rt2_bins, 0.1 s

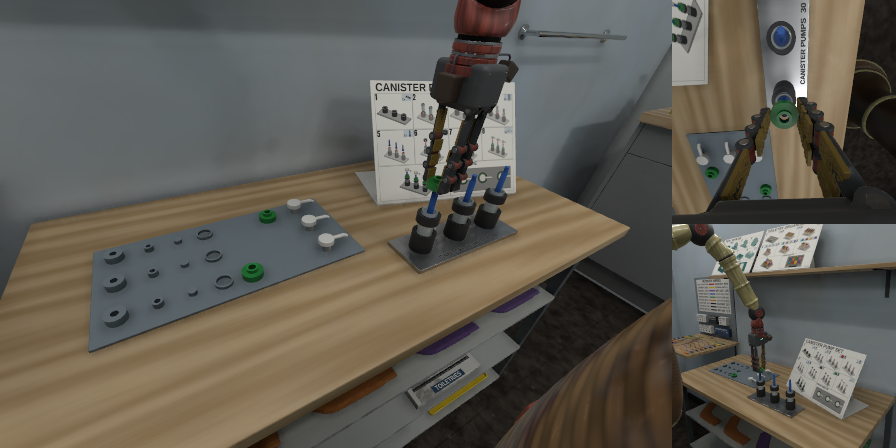R 553 -139 171, 0 0 -100, -98 -19 0, 36. Base. Camera 156 201 397, 76 -29 -57, -32 -95 6

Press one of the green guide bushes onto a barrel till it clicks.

0 128 128 121 132 129 128 206 128 128 128
